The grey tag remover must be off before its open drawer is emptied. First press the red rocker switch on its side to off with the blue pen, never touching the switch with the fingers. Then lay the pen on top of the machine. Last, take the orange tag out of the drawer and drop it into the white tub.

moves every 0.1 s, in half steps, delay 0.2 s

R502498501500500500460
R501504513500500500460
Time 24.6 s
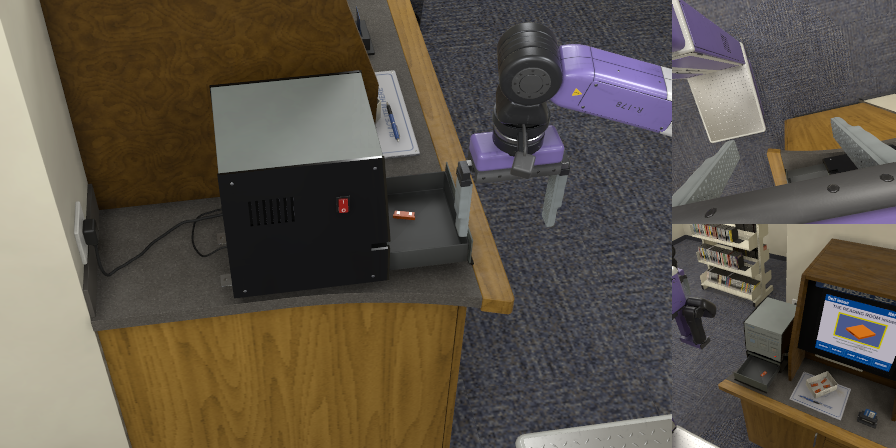C546 R554747488500600500401500485110e636703493

R499512531502500501460e501504498
R496526553504500501460e507492500
R494538573504500501460
R493546587506500502468
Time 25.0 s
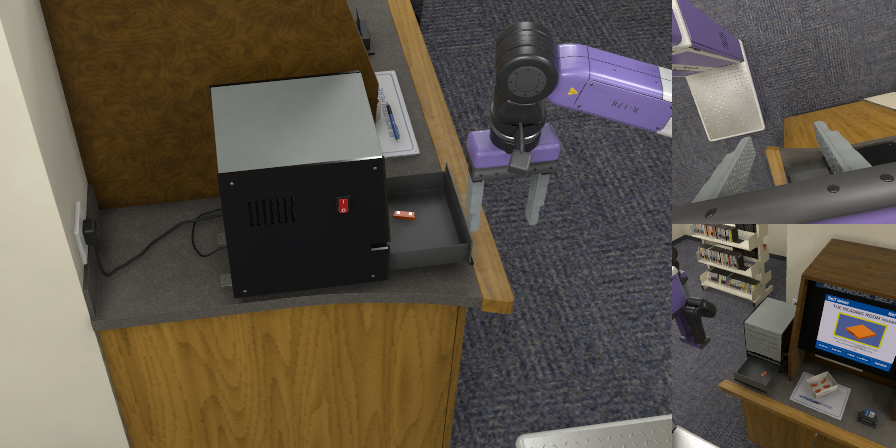C546 R553751495500600501401500485053e636703493

R493550594508500503500
R495548598507500500500
R495548598507500500500
R496548596509500501500
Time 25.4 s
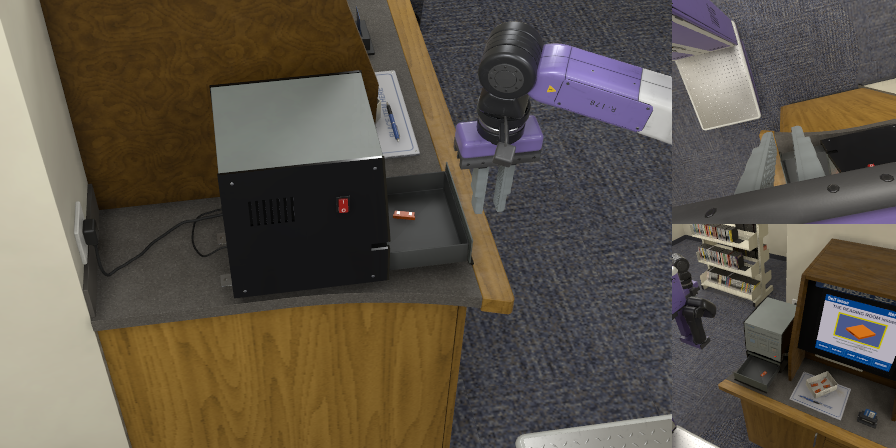C546 R551762515499600506401500485021e634708492

R498548597509500501500
R498548597508500503500
R501548597508500503500
R501546597509500501500e467542514
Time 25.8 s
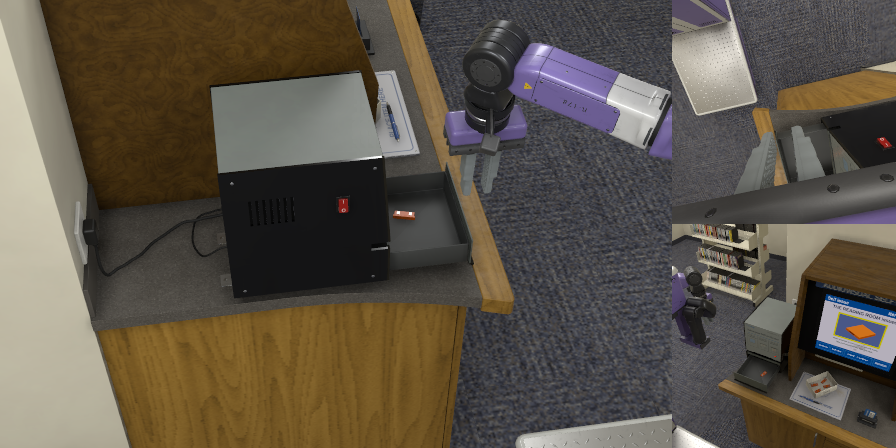C546 R550773536498599511401500485021e628715494

R499548598509500501500
R499548598508500503500
R501546597506500502500
R499546595507500500500
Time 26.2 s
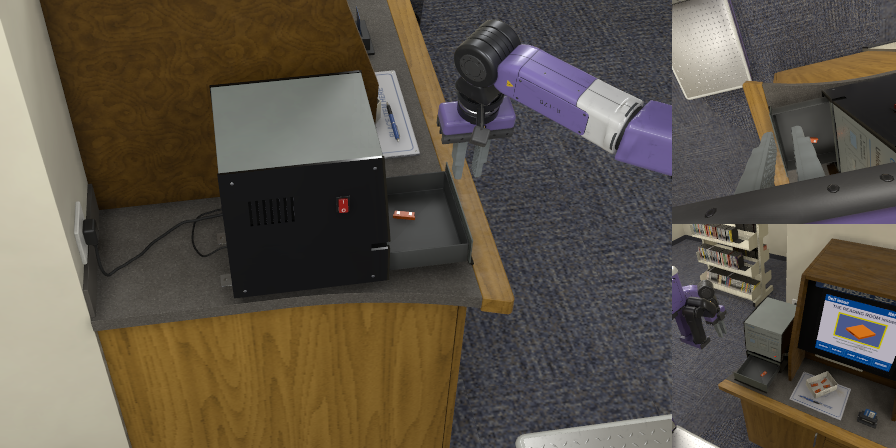C546 R549784558497599517401500485021e620723497

R498544597509500501500
R499544598508500503500
R499544598506500502500e458550537
R497544599506500502500e456558545
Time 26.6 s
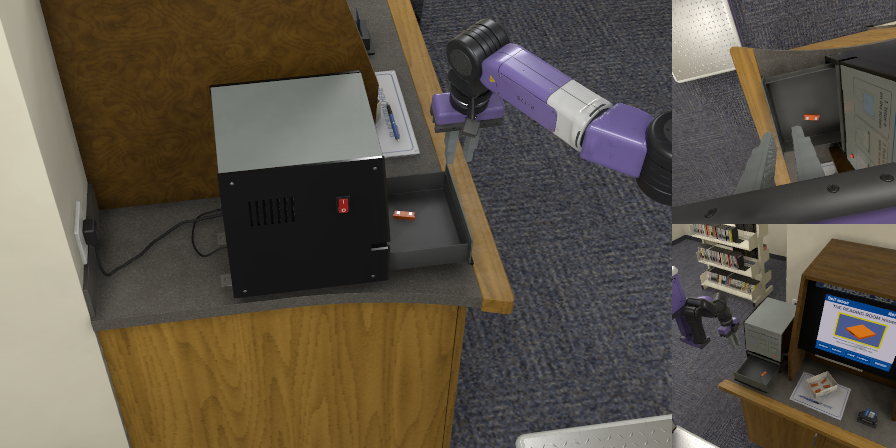C546 R548795579497598522401500485021e611731504

R495544598506500502500e455548549
R495544598506500502500e456538552
R495544598506500502500e459538554
R495542598506500502500
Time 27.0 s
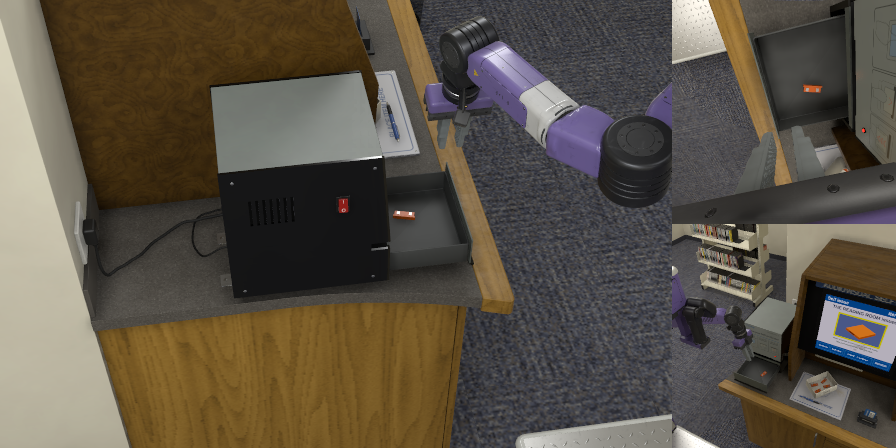C546 R547805601497597526401500485021e600741515

R492540598505500503500
R491542597505500503500
R488542598
R486540597504500501500
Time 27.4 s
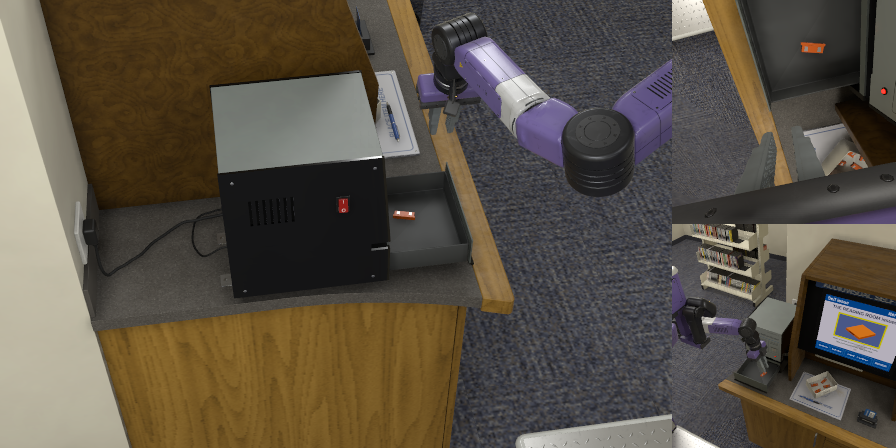C546 R545816623496595529401500485021e591749530

R484540595504500501500
R482538596503498502500
R481538598503498502500
R477538595503500502500
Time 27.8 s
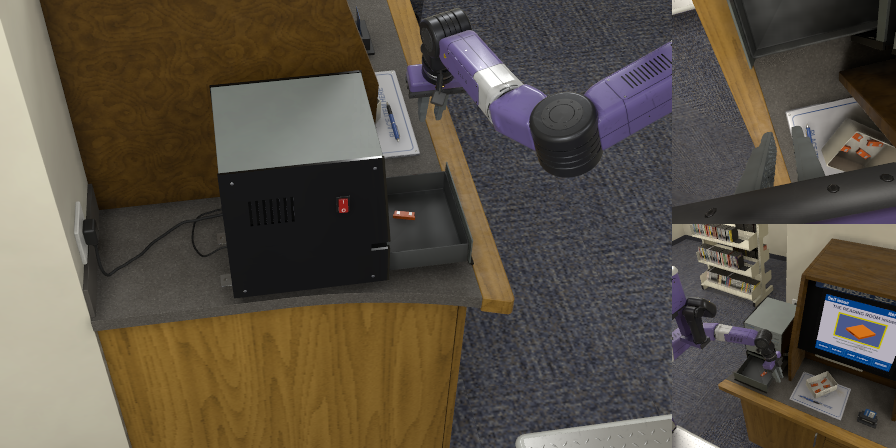C546 R541825644496595532401501485021e583754548

R475538596503500502500
R474534593
R476532587
R479526570
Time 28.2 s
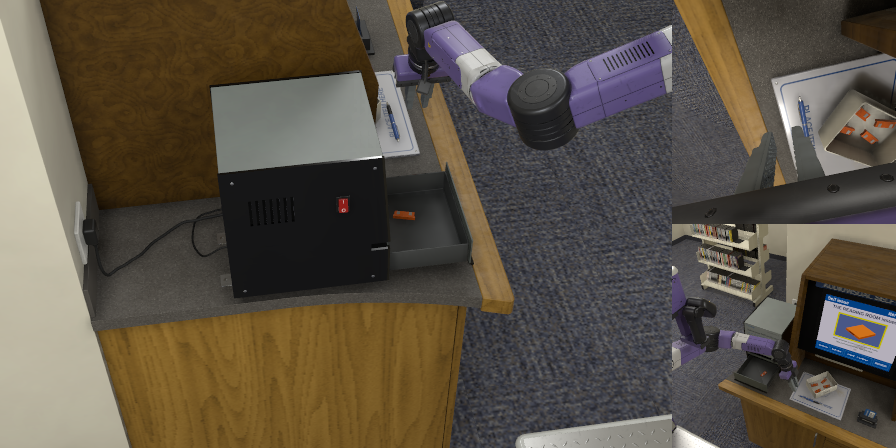C546 R535834666496594533401501485021e579758569

R484516549
R488506526
hold
R500496500
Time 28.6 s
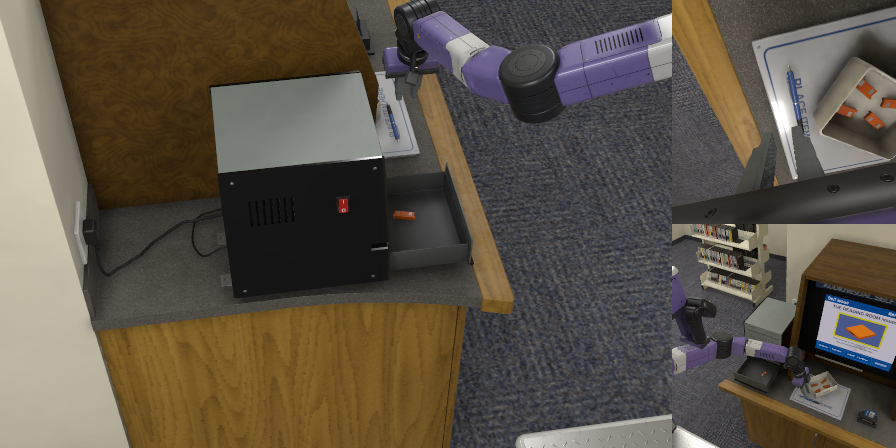C546 R531839677496594533401501485021e579759584

hold
R501496498502500501500
R501496498
R498498499
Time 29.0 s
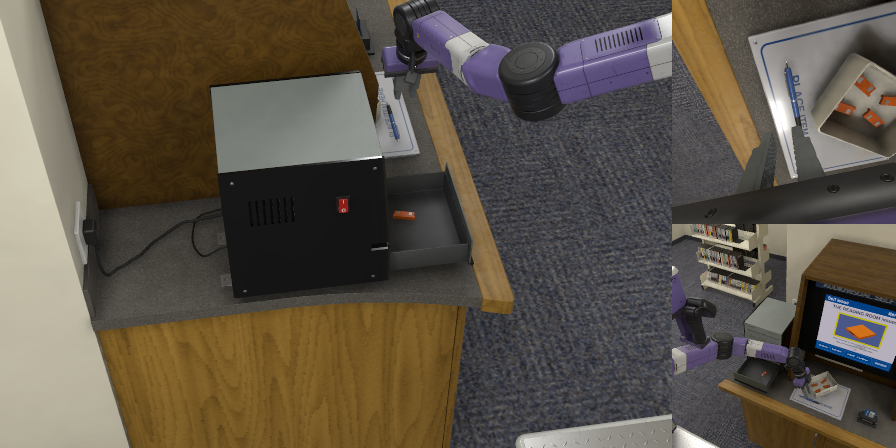C546 R531839678495594534401500485021e579759583

R488506497493500500500
R476520496488502499500
R477544499491502499500
R483564503496500499500
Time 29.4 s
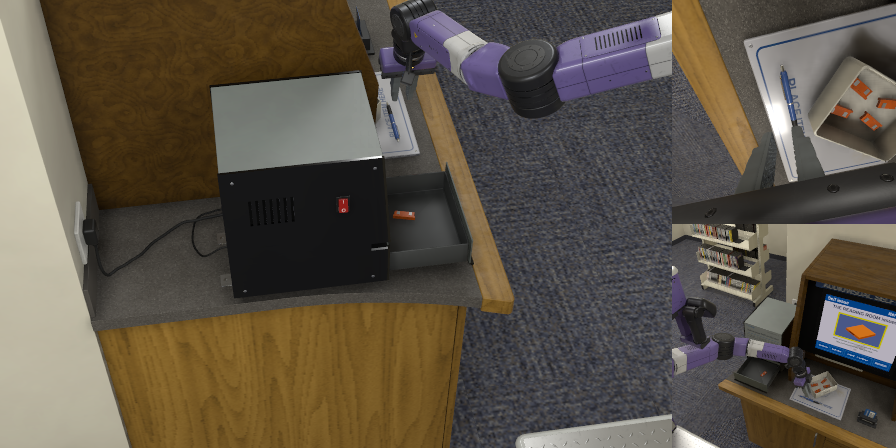C546 R528842677496595530401500486021e579758588

R493564507497500501500
R500552507
R501538506
R501524503
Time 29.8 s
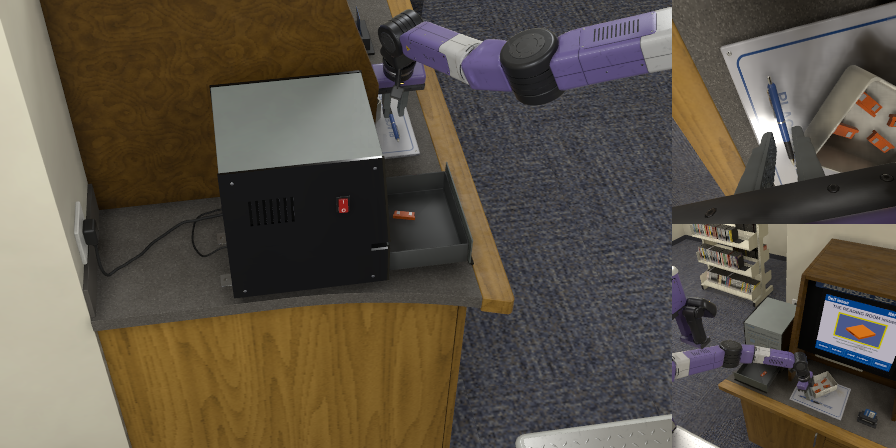C546 R526855678497596527401501486021e583763600

R502510501
hold
hold
R501496498500500500479
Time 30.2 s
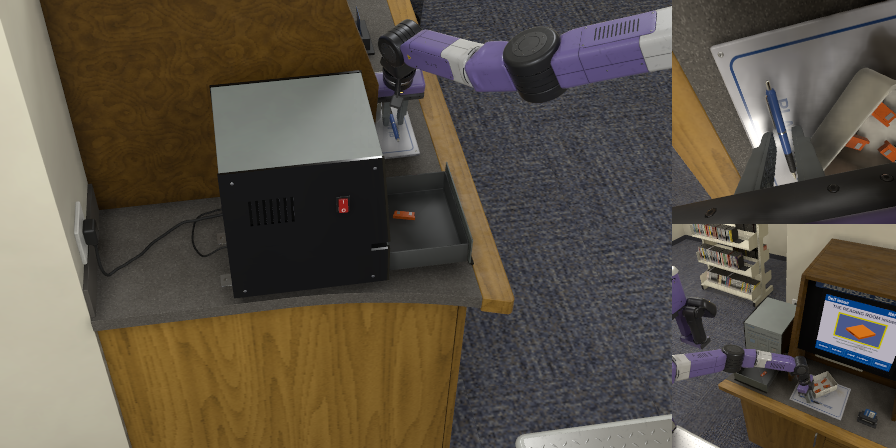C546 R525859679496596527401500486021e584764602

hold
hold
hold
hold
hold
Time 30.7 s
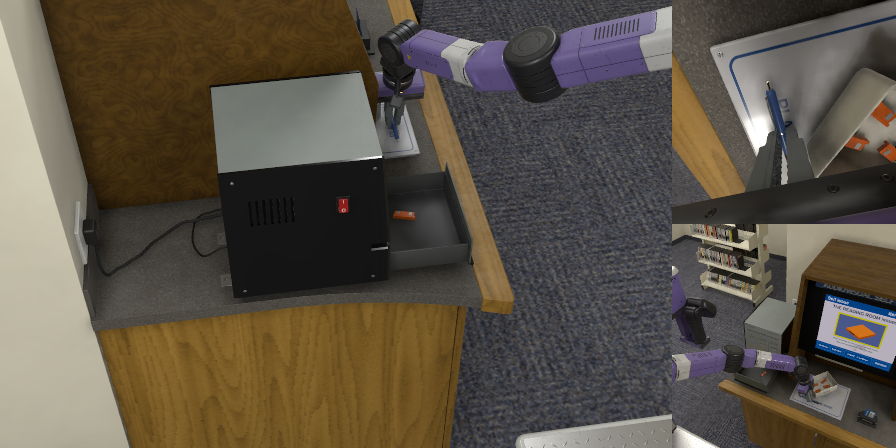C546 R525859679496596527401500486009e584764602

hold
hold
R503494499
R504494498
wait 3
R502476497
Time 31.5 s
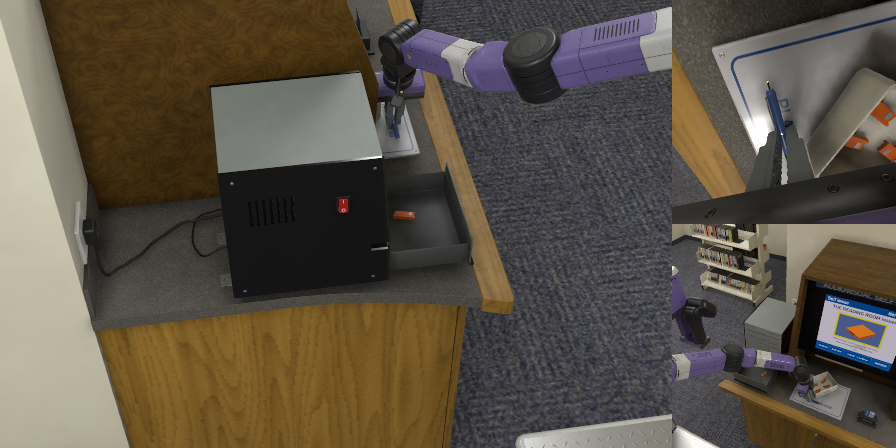C546 R526859678496596527401500486009e584764602

R506452492
R513434477499500502500
R526430462
R537442433501502503500
R546460413501502503500
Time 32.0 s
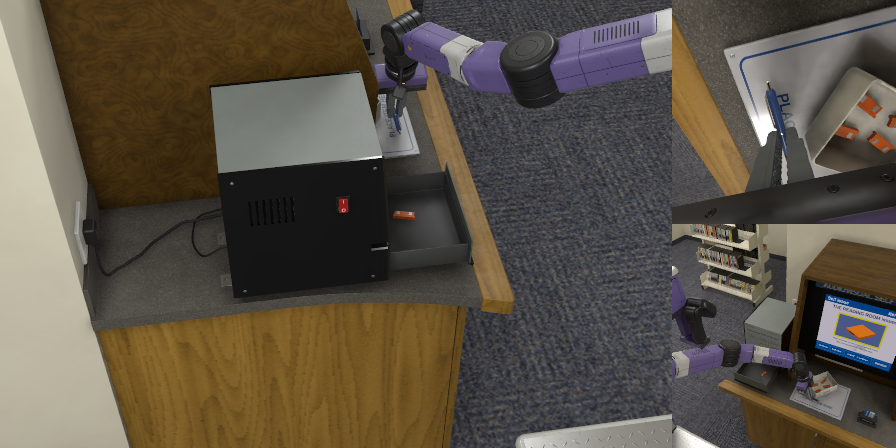C546 R527848675495596527401499486009e580760588

R544468402501502503500
R537470397499502502500
R529472395499502502500
R523474393499502502500
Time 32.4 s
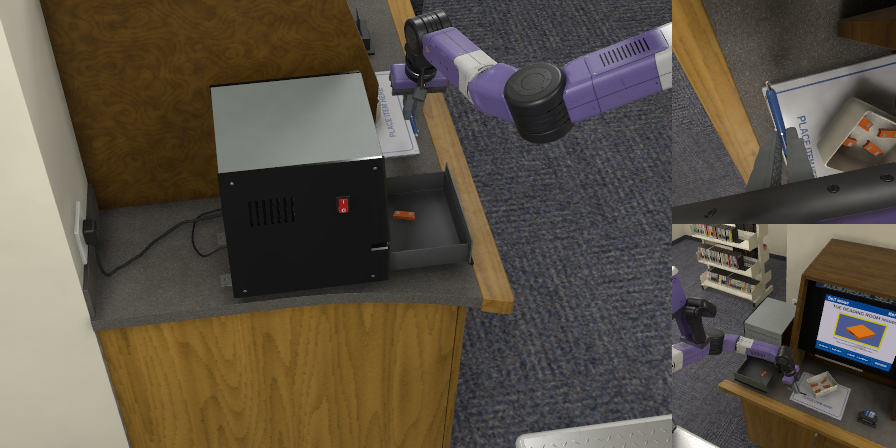C546 R536840656492596527401495487009e581759560

R519472392499502502500
R516472393498502503500
R513472391498500503500
R510474391498500503500
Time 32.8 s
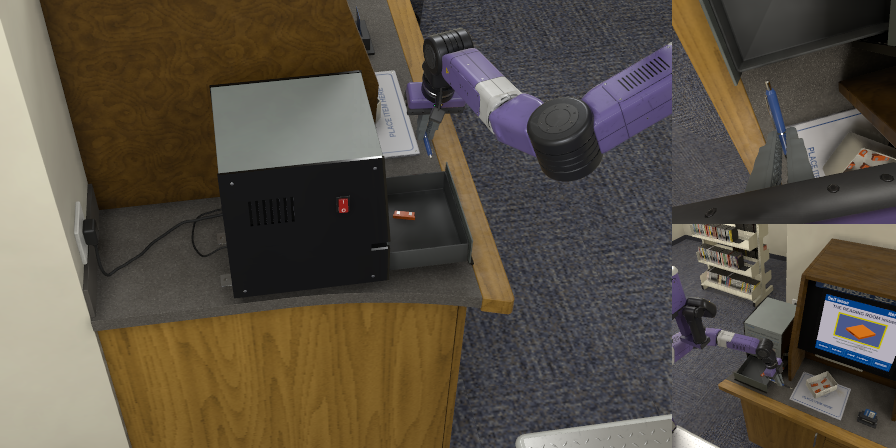C546 R540834633489596527401493488009e589756538

R507474392
R503474391499502504500
R500472392
R499472393498500506500
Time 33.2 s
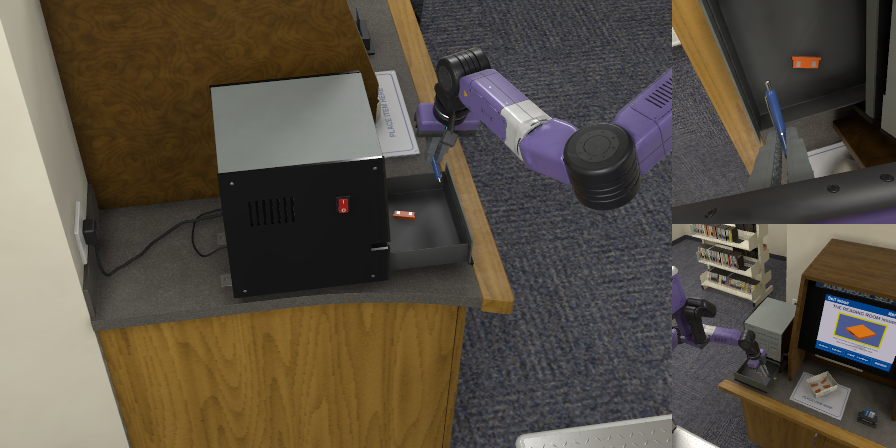C546 R542828609487596526401490488009e601752519

R494472393498500506500
R493474392498500506500
R488472391499500509500
R486472395498500511500
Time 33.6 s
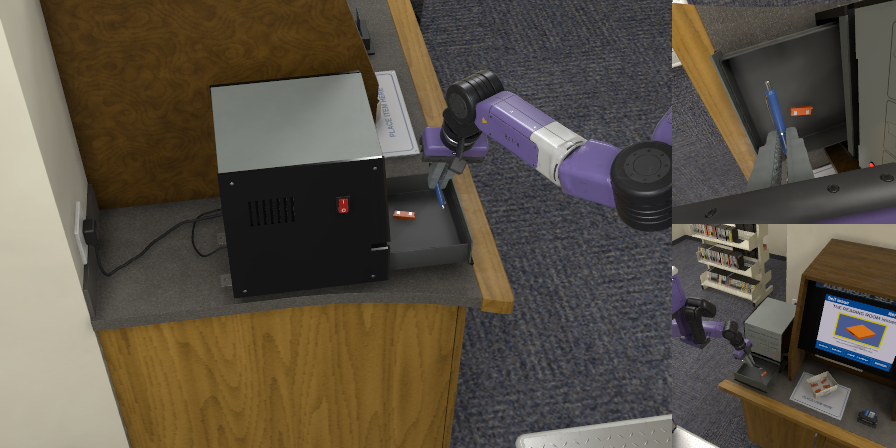C546 R541823585482595526402485489009e614747505

R482472394498500511500
R479472395499500512500
R472470397497498515500
R467470398498498518500
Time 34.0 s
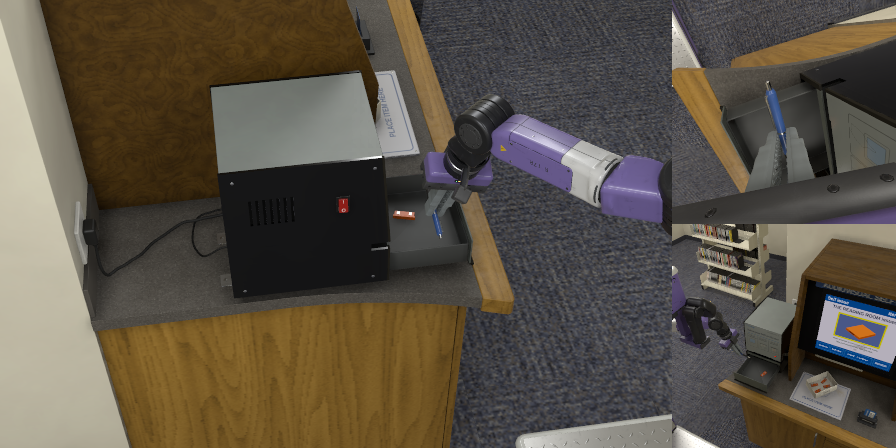C546 R537817562475594525403477489009e627743497

R454470402497498522500
R445468410496498528500
R439470433495498533500
R438474456495496533500
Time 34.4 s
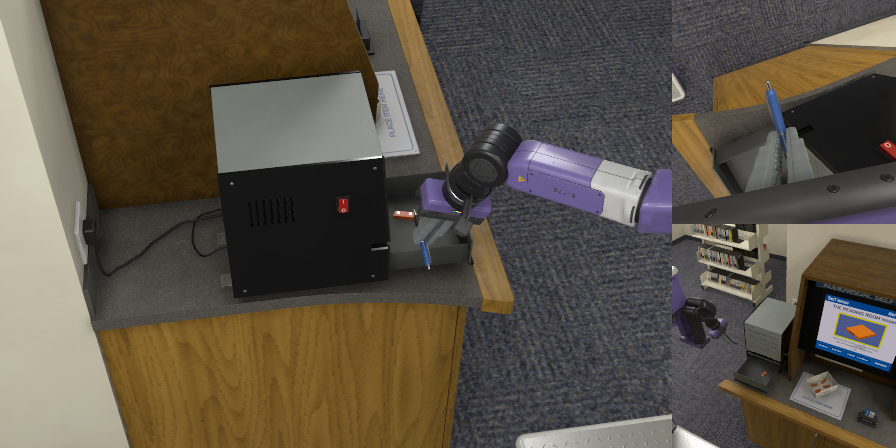C546 R528811539461589523408463488009e635743493

R450480481497496527500
R467488495498498518500
R486492500499498509500
hold
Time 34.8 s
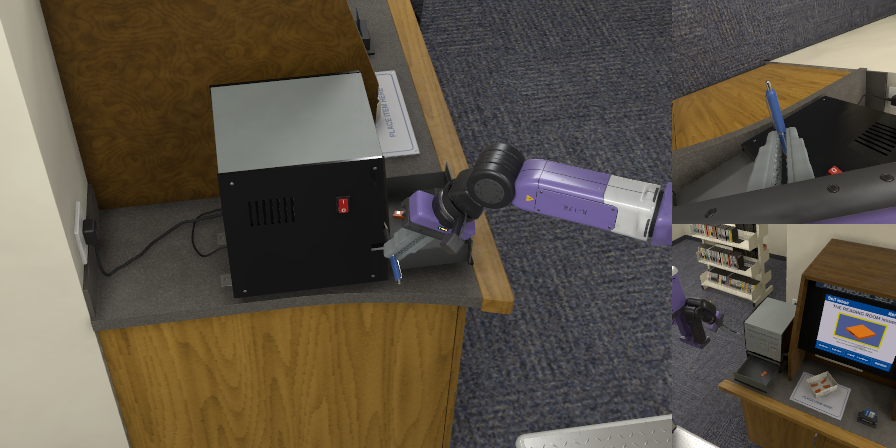C546 R516806531443580519418445488009e637747493

hold
hold
hold
hold
R502500504
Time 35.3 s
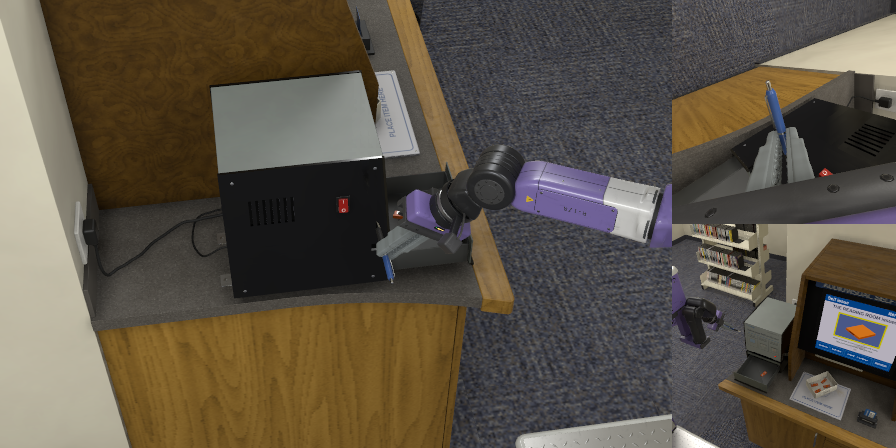C546 R515806531442579519419443488009e637747493

hold
hold
hold
R485496497
R467494495
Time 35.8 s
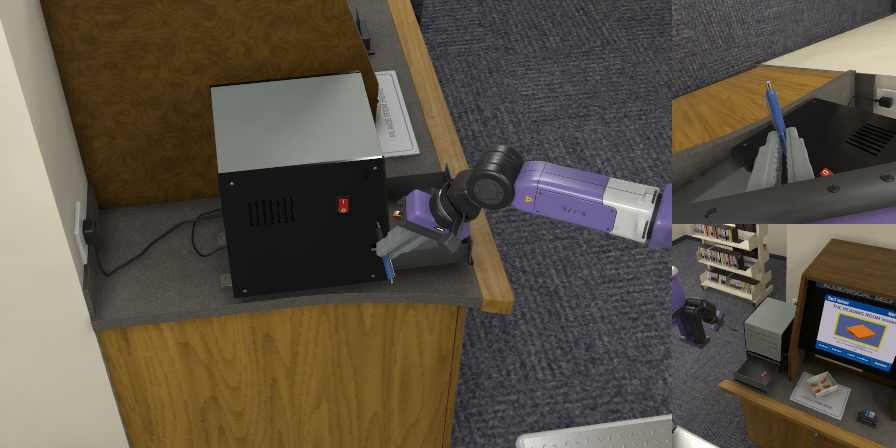C546 R515806531442579519419443488009e636747494

R452492499
R446492502
R457494517499500502500
R476494529
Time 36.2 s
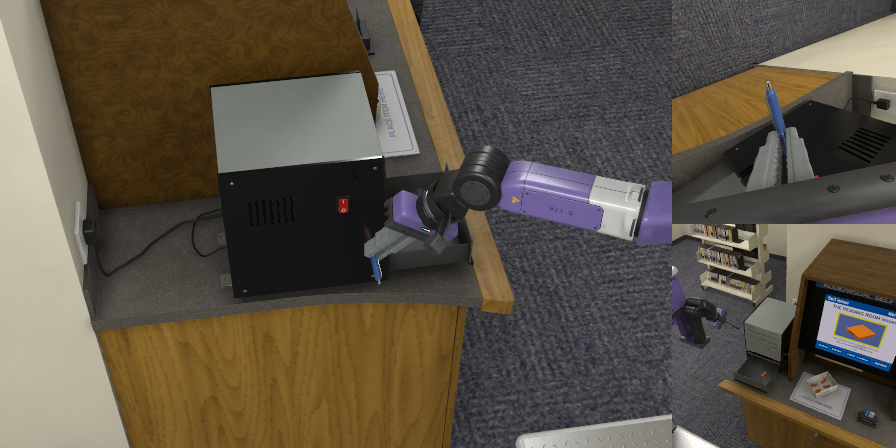C546 R507806531442579519419443488009e627746497

R490494529
R497496522
R499498516
R500498514
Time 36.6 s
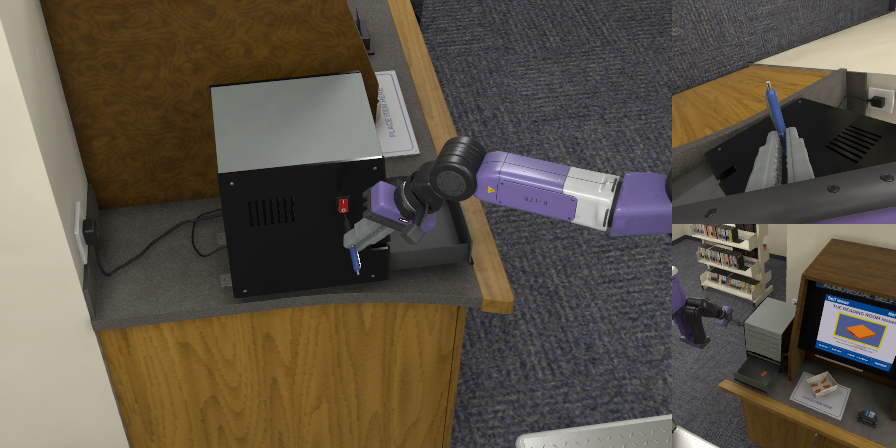C546 R501805536441579519419443488009e623746499

R501496513
hold
hold
R505494489e506494494
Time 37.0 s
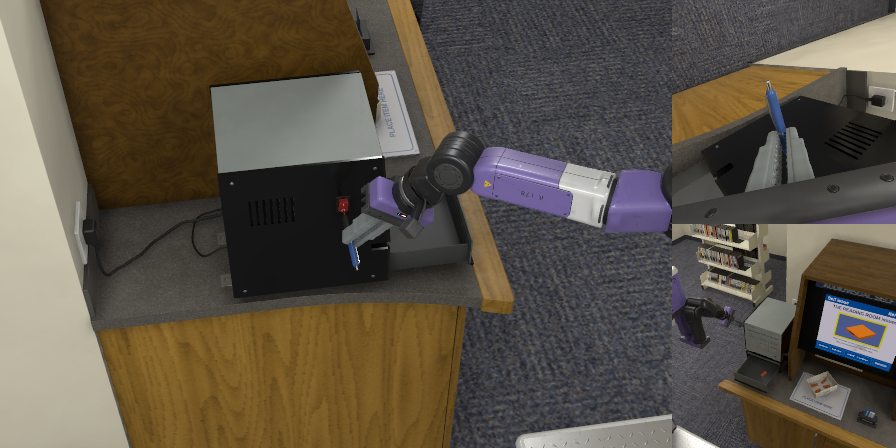C546 R501805538441579518419443488009e622746500

R508488474e511488491
R511460466501500498500
R512430474501500496500
R513410487502500494500
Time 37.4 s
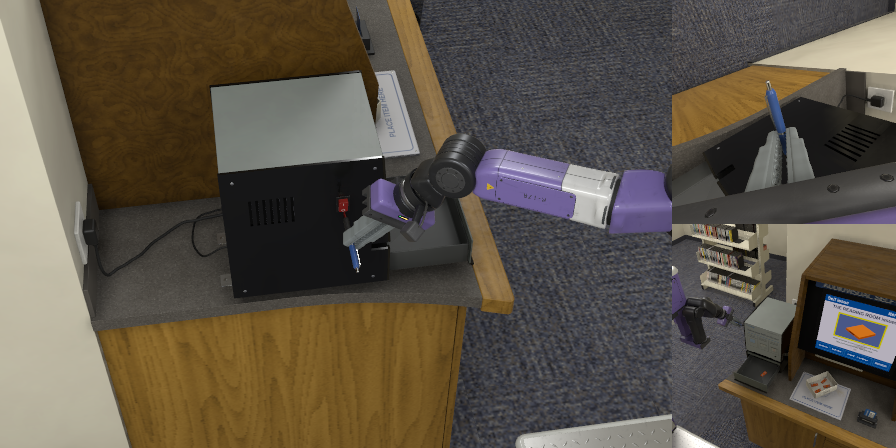C546 R502803534441579519419443488009e624743498

R512402501501500491500
R508398510501502491500
R506404521502502489500
R496428545504500483500
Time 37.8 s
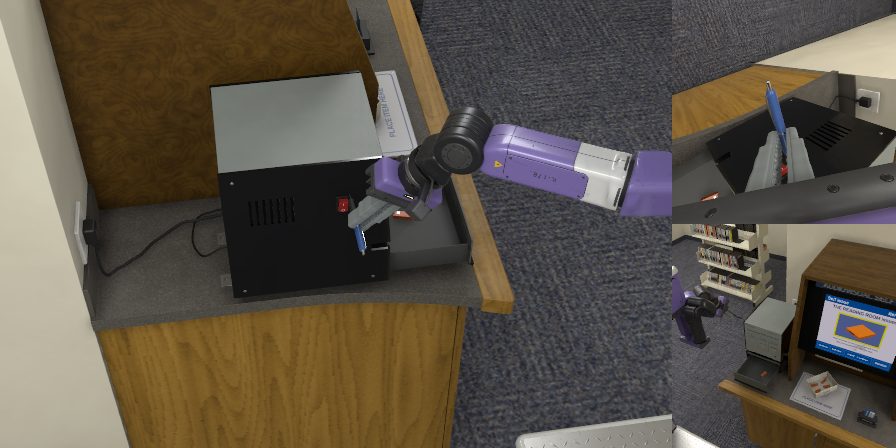C546 R504784532445582519416447487009e623730496

R486456575503500478500
R478482594501500477500
R476498597504500476500
R476502597504500476500
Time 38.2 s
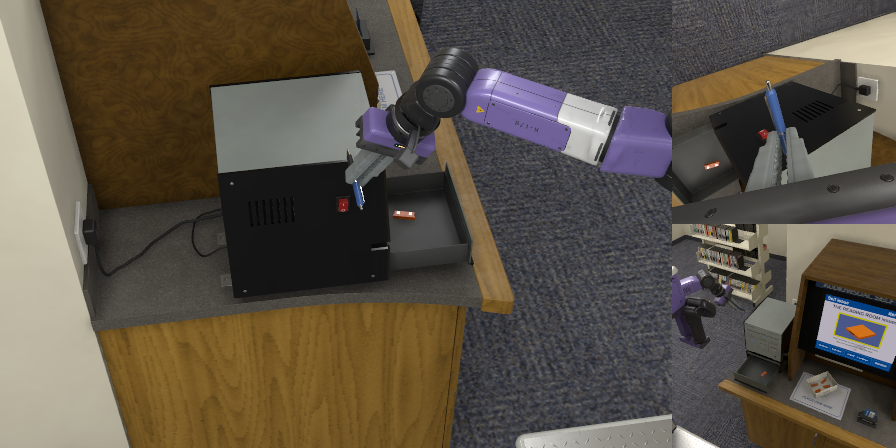C546 R502771544457588522410459487009e609719505

R476502597504500476500
R477502595503500478500
R478504591503498478500
R484510571502498479500
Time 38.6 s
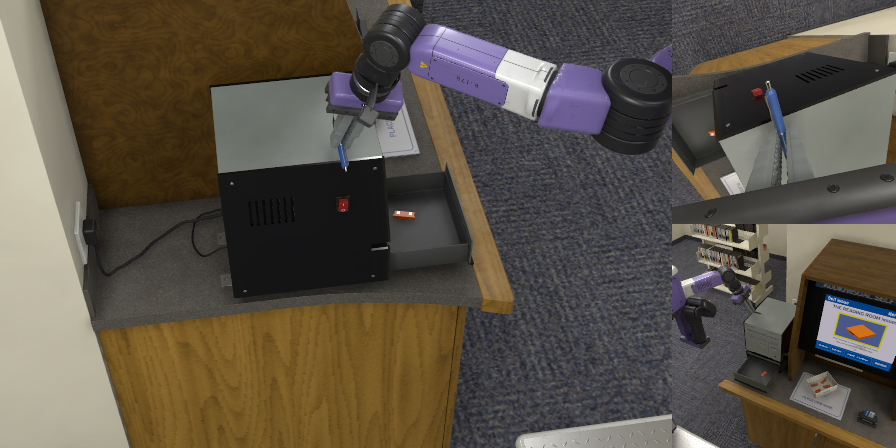C546 R496772566474593525404477486009e591716523

R491518549502500482500
R498524525502500487500
R502524511501500488500
R503512502
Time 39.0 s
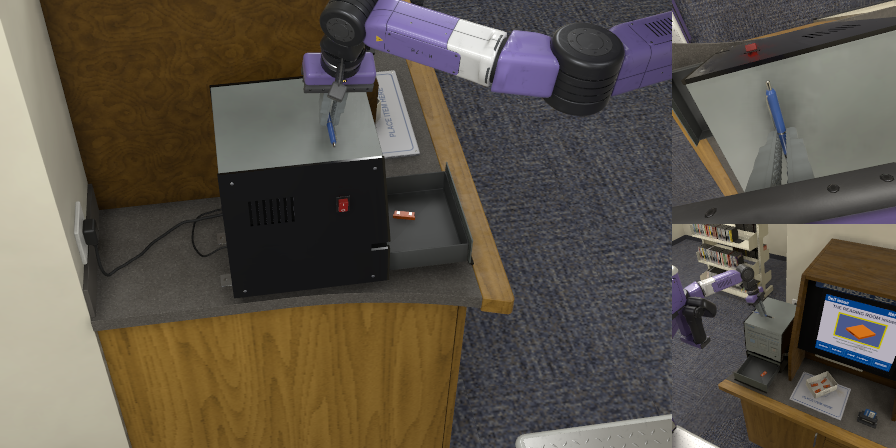C546 R492775580489596526401492485009e581717539

hold
hold
hold
R503498499
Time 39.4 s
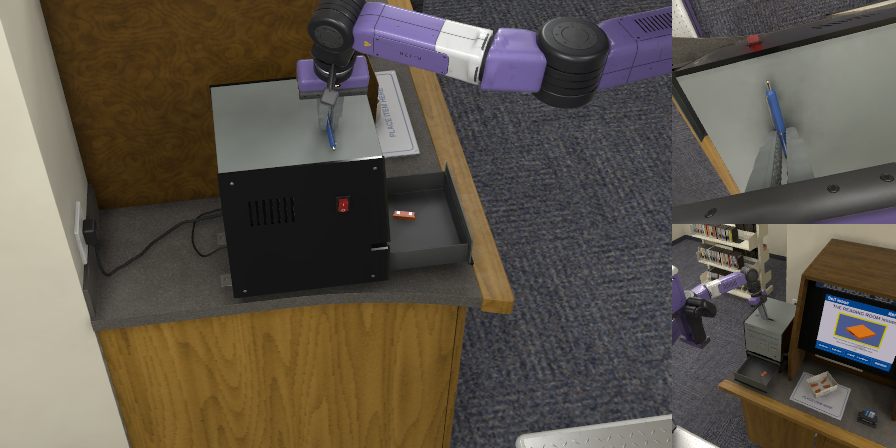C546 R492778580492596526401496485009e580718542

hold
R503498499500500500515
hold
hold
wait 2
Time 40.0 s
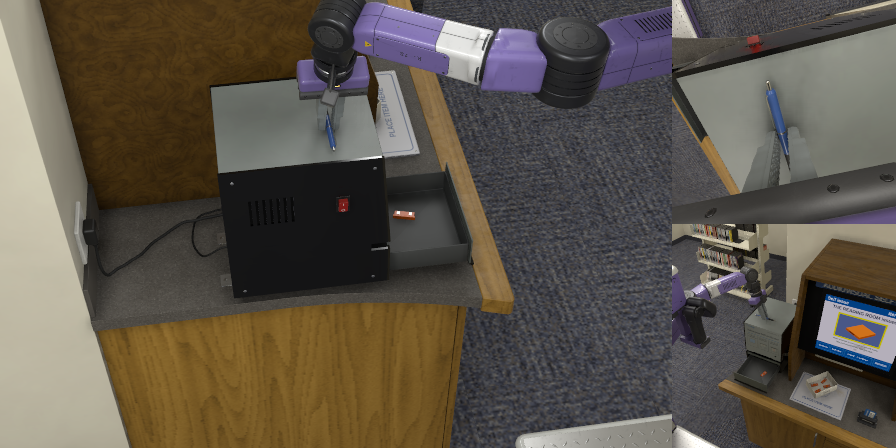C546 R492778580492596526401496485024e580718542

hold
R504486501
R511468502
R524458504499506502512
R542462509498518506500
